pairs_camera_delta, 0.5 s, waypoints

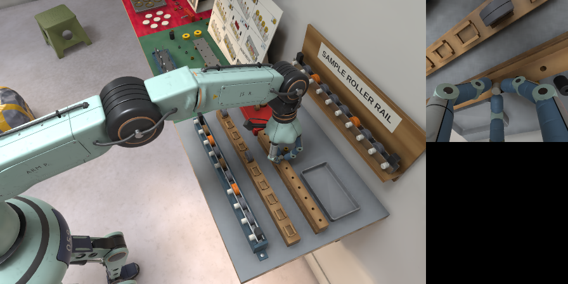R 194 39 842, 11 70 71, 63 -60 49, 16, tips 0 -17 146, 13 7 145, -14 8 146. Base. Camera 778, -5 -58 -81

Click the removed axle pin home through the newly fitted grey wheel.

position x=+0 y=+2 z=+2 rotation rx=+0.0 ry=-0.1 rz=+0.0 grip=-5 thumb thumb_x=+0 thumb_y=+4 thumb_z=+1 index index_x=+0 index_y=+0 index_z=+2 middle middle_x=+2 middle_y=-1 middle_z=+1 | base forward=+0 left=+0 turn_left=+0.0
